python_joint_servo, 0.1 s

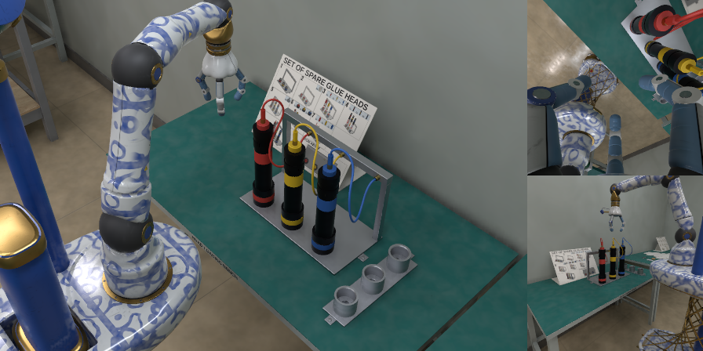R joints -26 16 -2 87 0 77 95, 471 183 1183, 0 -1 -100, 32 -95 0, 70, tips 0 -43 147, 37 22 147, -37 22 147. Torso joints 598. Base. Camera -321 -867 2132, 49 55 -68, 74 -67 0
arm.servo_j([-0.447, 0.278, -0.032, 1.518, 0.004, 1.349, 1.665])
arm.gripper.move(0.070)
arm.move_thumb(0.000, -0.043, 0.147)
arm.move_index(0.037, 0.022, 0.147)
arm.move_middle(-0.037, 0.022, 0.147)
torso.move(0.598)
base.move(0.000, 0.000, 0.000)

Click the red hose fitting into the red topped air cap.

finish()
